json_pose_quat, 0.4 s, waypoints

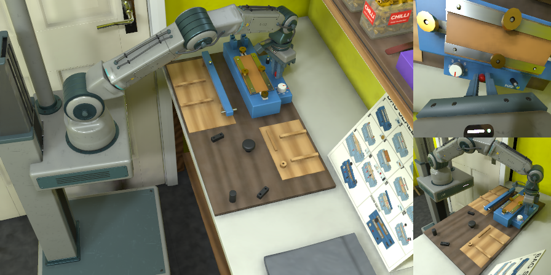R 695 167 77, 0 0 -100, -41 91 0, 15. Camera 217 -1179 1383, 11 64 -76, 98 -17 0
{"arm": {"position": [0.695, 0.167, 0.077], "rotation": [0.002, 0.212, -0.977, 0.002], "gripper": 0.015}}

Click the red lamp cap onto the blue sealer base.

{"arm": {"position": [0.694, 0.167, 0.073], "rotation": [0.002, 0.114, -0.993, 0.002], "gripper": 0.000}}
